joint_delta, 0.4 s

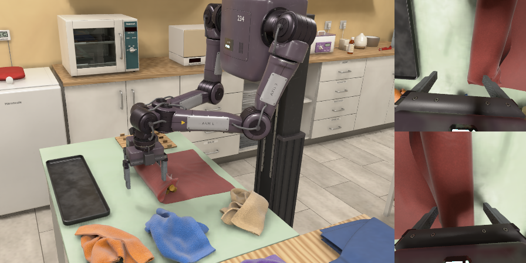R joints 3 -1 -23 88 26 -91 -93, 445 -110 819, 0 0 -100, 100 -1 0, 110. L joints 16 -3 -26 81 36 -98 -100, 503 89 870, -1 0 -100, -100 0 1, 110. Torso joints 841. Base. Camera 855 1122 1482, -43 -82 -38, -89 45 2

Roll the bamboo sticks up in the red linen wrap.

R500500501499500500500500 L465518481545507496511500 B500500500
